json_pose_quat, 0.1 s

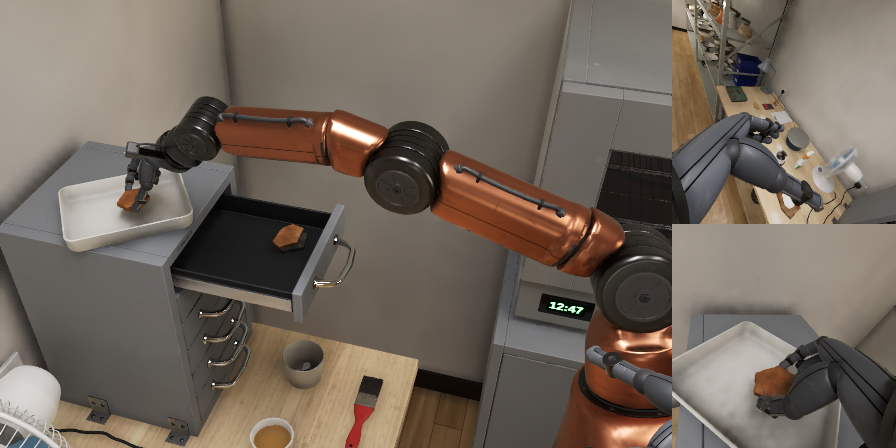R 538 -737 116, 51 -3 -86, -5 -100 0, 28, tips 13 11 104, 12 66 105, 5 37 56, -9 35 49. L 378 38 370, 36 -86 -36, -84 -47 26, 81, tips 13 10 103, 18 -89 104, 3 -89 105, -11 -90 102. Camera 688 247 817, -36 -69 -63, -88 47 -1
{"right": {"position": [0.538, -0.737, 0.116], "rotation": [0.007, 0.964, -0.024, 0.265], "gripper": 0.028, "thumb": [0.013, 0.011, 0.104], "index": [0.012, 0.066, 0.105], "middle": [0.005, 0.037, 0.056], "ring": [-0.009, 0.035, 0.049]}, "left": {"position": [0.378, 0.038, 0.370], "rotation": [0.374, 0.746, -0.355, 0.422], "gripper": 0.081, "thumb": [0.013, 0.010, 0.103], "index": [0.018, -0.089, 0.104], "middle": [0.003, -0.089, 0.105], "ring": [-0.011, -0.090, 0.102]}}

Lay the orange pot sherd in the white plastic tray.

{"right": {"position": [0.538, -0.737, 0.110], "gripper": 0.013, "thumb": [0.014, 0.017, 0.104], "index": [0.013, 0.061, 0.104], "ring": [-0.009, 0.035, 0.050]}}
